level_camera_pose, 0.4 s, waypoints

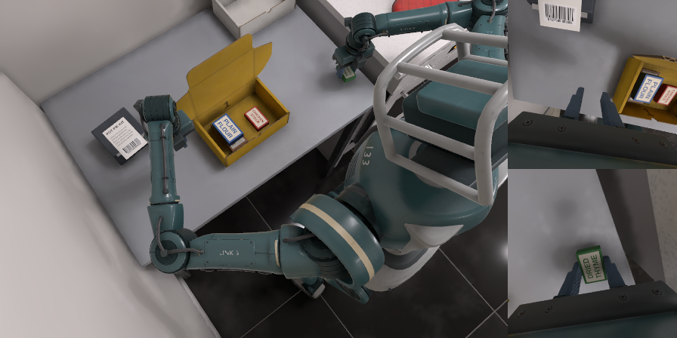R 300 1081 722, 0 100 1, 91 -1 42, 39. L -198 972 411, 0 100 0, 78 0 62, 32. Base. Camera 1121, 1 94 34, 100 -1 0
R575770430500600501591499542039 L450743353500600500578500562032 B500500500

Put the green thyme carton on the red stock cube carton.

R575765431500600501591499542037
